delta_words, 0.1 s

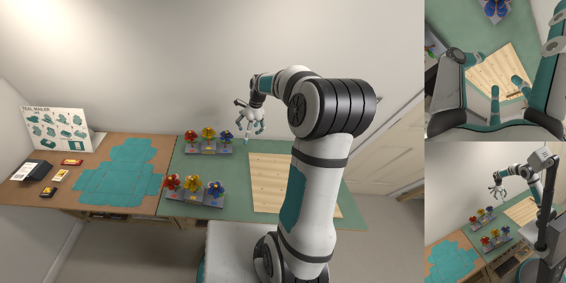R 195 590 588, 0 100 0, 100 0 -2, 70, tips 0 -43 146, 113 -36 129, 25 34 146, -25 35 147, -110 -35 132. Base. Camera 894, 0 76 65, 100 0 0

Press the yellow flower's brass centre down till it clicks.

R right 5 down 13 near 4 tipaway 0 open 1t500500500i500500500m500500500r500500500l498499498 B500500500
